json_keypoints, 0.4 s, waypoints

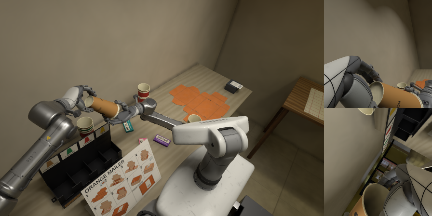R 603 -85 472, 17 68 71, 9 71 -70, 76, tips 11 5 133, 25 96 135, 7 96 135, -11 94 131. L 613 2 564, 1 -62 -78, -67 58 -47, 50, tips 13 -17 134, 25 -82 135, 6 -85 135, -11 -43 67. Base. Camera 22 317 1164, 42 -60 -69, -74 -66 12
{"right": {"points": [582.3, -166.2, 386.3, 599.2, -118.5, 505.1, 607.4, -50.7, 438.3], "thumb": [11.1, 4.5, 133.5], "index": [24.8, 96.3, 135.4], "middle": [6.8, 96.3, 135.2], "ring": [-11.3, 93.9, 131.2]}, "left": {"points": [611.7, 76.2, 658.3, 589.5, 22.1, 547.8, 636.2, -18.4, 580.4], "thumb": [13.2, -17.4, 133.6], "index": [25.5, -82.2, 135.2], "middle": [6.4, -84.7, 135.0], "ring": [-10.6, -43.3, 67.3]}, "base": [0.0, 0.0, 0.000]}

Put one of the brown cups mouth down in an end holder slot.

{"right": {"points": [582.2, -166.3, 386.3, 599.2, -118.6, 505.1, 607.3, -50.8, 438.3], "thumb": [11.1, 3.5, 133.5], "index": [25.4, 95.1, 135.5], "middle": [6.8, 96.3, 136.2], "ring": [-11.3, 94.1, 131.2]}, "left": {"points": [612.1, 76.9, 659.4, 595.1, 18.3, 552.5, 631.5, -13.2, 577.9], "thumb": [13.1, -24.4, 133.0], "index": [24.9, -78.7, 134.9], "middle": [6.4, -81.2, 134.2], "ring": [-10.6, -44.3, 63.3]}}
